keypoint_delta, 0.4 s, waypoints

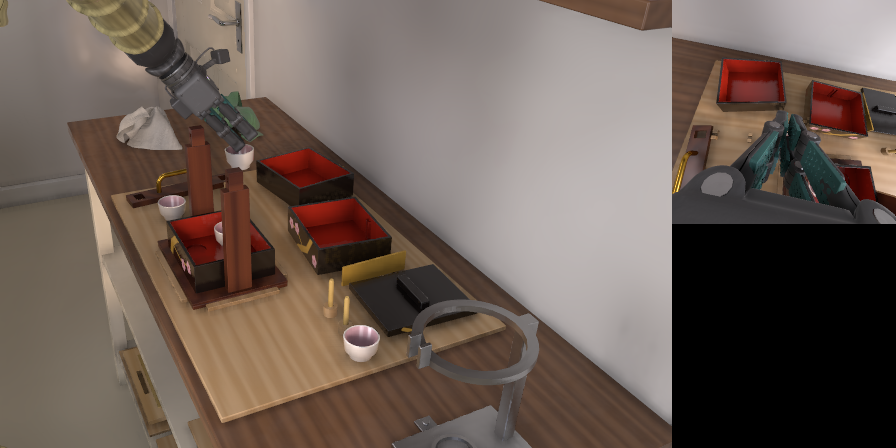R -155 475 1162, 60 77 19, 30 0 -95, 4. Base. Camera 1517, 2 49 87, 100 -4 0

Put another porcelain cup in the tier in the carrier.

R535487403492500510493500520 B500500500
